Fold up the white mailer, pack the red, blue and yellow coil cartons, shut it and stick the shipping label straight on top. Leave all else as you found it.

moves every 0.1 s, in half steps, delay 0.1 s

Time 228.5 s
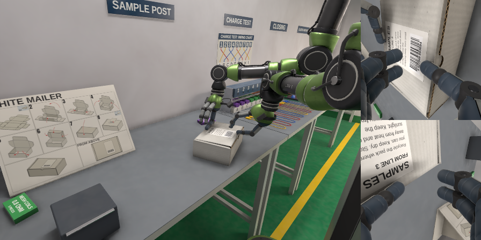C521 R528577445460566436466424444039t500471645i512528646m488527646e622511439 L560579432439571534563570465021t500508644i512470648m488470648e581511335

Rt500479502
hold
hold
L500500502
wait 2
Rt500478502 L521508475503498507500t500511501i500508500m500509499
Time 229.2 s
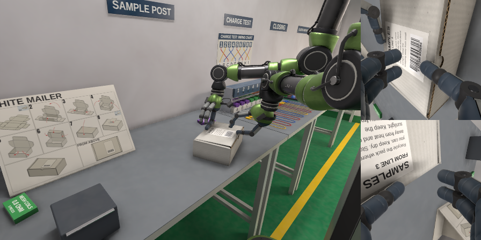C521 R528577445460565436466424444039t500471645i512528646m488527646e623511439 L560579432439572534563570465022t500508644i512469647m488469647e581511335

L539518452508496514500i500512500m500513499
L540538434511496520500i500512500m500511500
L527552438514498523500t500501499i500498499m500499499
L503568448514500525500t500502500i500503500m500502500
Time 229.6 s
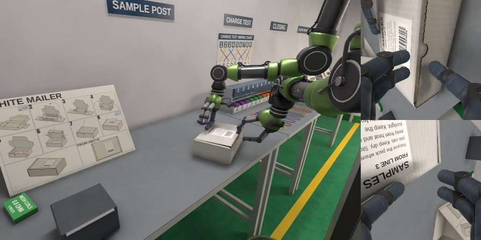C521 R528577445460565436466424444039t500471645i512528646m488527646e623511439 L565582425433565535558576469021t500518645i512479647m488480647e580511330

R504512499 L487572461512500522500t500501500i500503500m500502500
R516514493 L476562477509500516500
R531514485 L473546493506500509500
R545514477 L480526500m500501500
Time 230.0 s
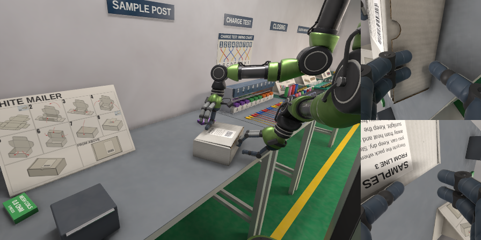C521 R528577445459565436466424444040t500471646i512528646m488527646e623511439 L562593419426555539548584475020t500518645i512481647m488481646e579511326

R556514471
R563516466
R572518462t500482501 Li500495502m500496502
R572520458 Li500490504m500493503
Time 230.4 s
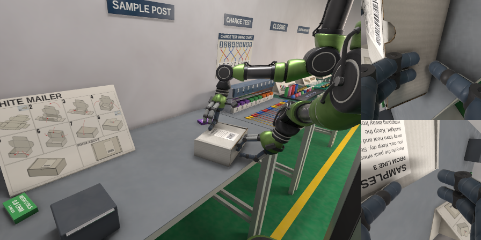C521 R533576443457566438469425442044t500466646i512528646m488527646e629511437 L561595418425553539547585476012t500518645i512491643m488488644e579511326

R575524454t500487501 Li500487505m500490504
R582528451t500490501 Li500483507m500488505
R589530447t500493500 Li500480508m500486505
R498500500498500500500t500491499i500504500m500505500 L500500500500500500500i500476509m500483506
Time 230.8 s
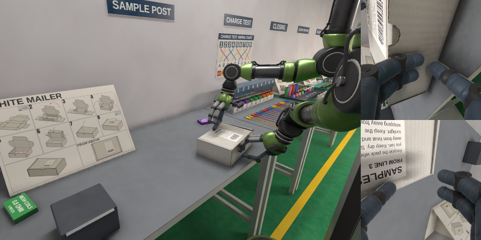C521 R537575442454566440473426439051t500460647i512528646m488527646e636511434 L563594417425552540546585476008t500518645i512496641m488491643e578510325

Rt500494499 Li500473509m500481506
Rt500497500 Li500469510m500479506
Rt500499501 Li500473507m500485504
Rt500503501 Li500476505m500490502
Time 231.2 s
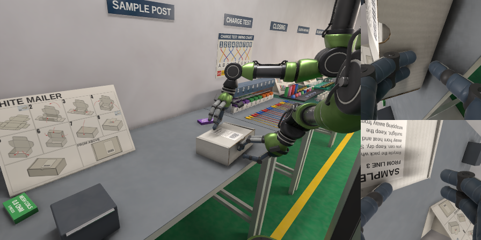C521 R536574442454566441474426438058t500456646i512532646m488532646e636511434 L563595416424552540546586476021t500518645i512484647m488477648e578510324

Rt500505501 Lm500493501
R505508493495502495500t500506500 Lm500495501
R508506491t500508500 Lm500497500
Rt500509500 Li500479504m500498500
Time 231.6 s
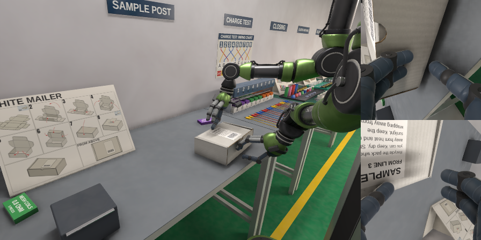C521 R535574443454566441473426438056t500458646i512532646m488532646e635511434 L563595416425552540546585476023t500518645i512482647m488476649e578510324

Rt500509499 Li500479503m500500499
Rt500508499 Lm500500499
Rt500507499 Lm500501499
Rt500506499 Lm500503499
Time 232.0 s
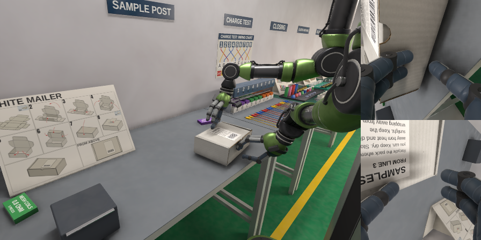C521 R535574443454566441473426439049t500466646i512532646m488532646e635511434 L563595416425552540546585476022t500518645i512482647m488477647e578510324

Rt500505499 Lm500505499
hold
hold
R505504497t500505500i500497500m500497500 Lm500502500
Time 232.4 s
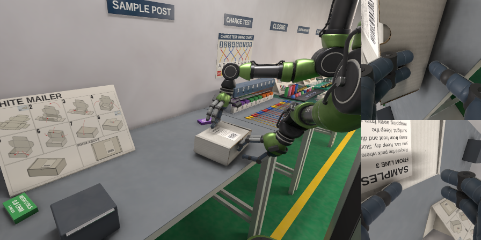C521 R535574443454566440473426439046t500468645i512532646m488532646e635511434 L563595416425552540546585476020t500518645i512483646m488481647e578510325

R500504502t500503500i500498500
R495502505t500511497i500491498m500491498
R493498507t500520494i500484496m500484496
R495488503t500520494i500484496m500485496
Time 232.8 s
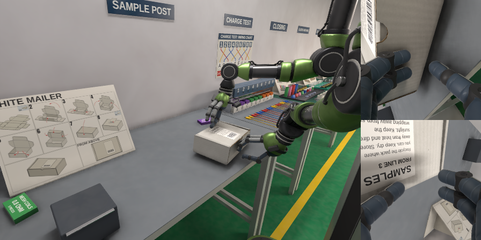C521 R534574444454566440472425439035t500474644i512526645m488526645e634511435 L563595416425552540546585476021t500518645i512478647m488482647e578510325

R500480500t500493503i500504502m500504502 Li500485502
R500478500t500485505 Li500507499
Li500510499
Li500515497
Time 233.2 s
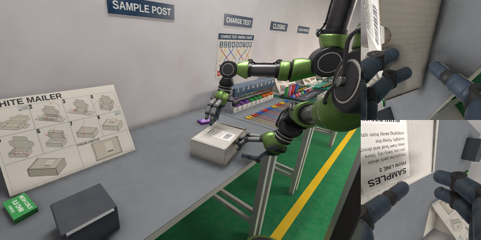C521 R533572444455566440472425440033t500474645i512525646m488525646e633511435 L562595417425552540546585476026t500518645i512468649m488482647e578510325

Li500511498
hold
Li500504499
hold
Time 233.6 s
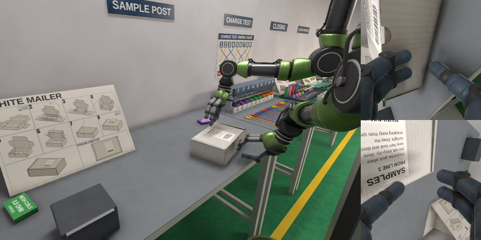C521 R533571444455566440472425440038t500471646i512527647m488527647e632511435 L562595417425552540547585476020t500518645i512481647m488482647e578510325

hold
R502500500
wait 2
R495516493494512491500 L495500505500506500500
R490530488489524484500 L492500513498514500500
R490534488489524484500 L487500518498518500500
R493528493 L487500518498520500500
